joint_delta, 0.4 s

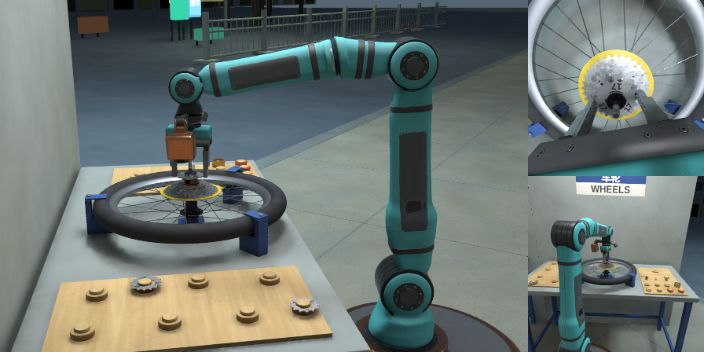R joints 19 -2 103 0 79 -86, 602 -183 150, 0 0 -100, -92 39 0, 71. Camera 884 1357 601, -29 -92 -28, -95 30 0

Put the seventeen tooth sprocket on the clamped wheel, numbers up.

R500502515500483500491
